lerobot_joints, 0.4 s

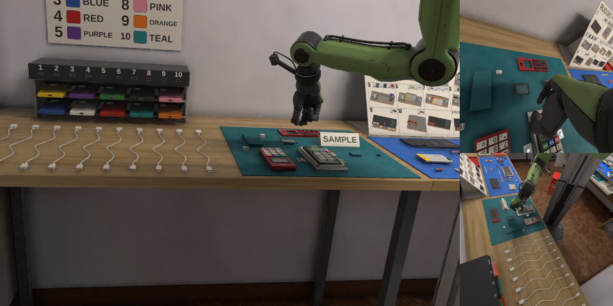R joints -8 25 104 -95 94, 358 -357 69, 1 21 -98, 1 -98 -21, 9, tips 18 30 106, 18 64 107, 7 44 74, -10 40 66. Torso joints 838. Base. Camera -59 721 355, 48 -82 -31, -85 -52 7
{"j1.pos": -8.2, "j2.pos": 24.9, "j3.pos": 103.5, "j4.pos": -95.2, "j5.pos": 93.7, "grip.pos": 10, "thumb_x.pos": 17.7, "thumb_y.pos": 29.8, "thumb_z.pos": 106.3, "index_x.pos": 17.6, "index_y.pos": 64.4, "index_z.pos": 107.5, "middle_x.pos": 6.6, "middle_y.pos": 43.5, "middle_z.pos": 74.3, "ring_x.pos": -9.9, "ring_y.pos": 40.4, "ring_z.pos": 65.9, "t1.pos": 837.6, "forward.pos": 0.0, "left.pos": 0.0, "turn_left.pos": 0.0}

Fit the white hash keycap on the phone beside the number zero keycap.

{"j1.pos": -4.5, "j2.pos": 27.4, "j3.pos": 100.7, "j4.pos": -87.0, "j5.pos": 76.9, "grip.pos": 9, "thumb_x.pos": 17.6, "thumb_y.pos": 29.0, "thumb_z.pos": 106.4, "index_x.pos": 17.5, "index_y.pos": 64.1, "index_z.pos": 107.4, "middle_x.pos": 6.6, "middle_y.pos": 42.9, "middle_z.pos": 74.0, "ring_x.pos": -9.9, "ring_y.pos": 40.5, "ring_z.pos": 65.9, "t1.pos": 837.6, "forward.pos": 0.3, "left.pos": 0.0, "turn_left.pos": 0.0}
